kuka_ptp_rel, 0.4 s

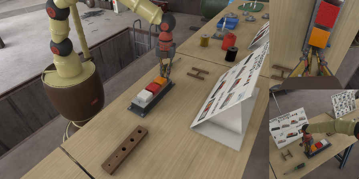R joints -20 18 25 79 0 57 90, 624 212 65, 1 0 -100, -94 -33 -1, 13. Torso joints 73. Base. Camera 1005 -461 628, -51 56 -65, 78 62 -8

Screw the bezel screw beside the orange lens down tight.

PTP_REL {A1 0.21, A2 -0.51, A3 0.18, A4 0.59, A5 -0.16, A6 -0.16, A7 -47.22}
GRIP(7.1)
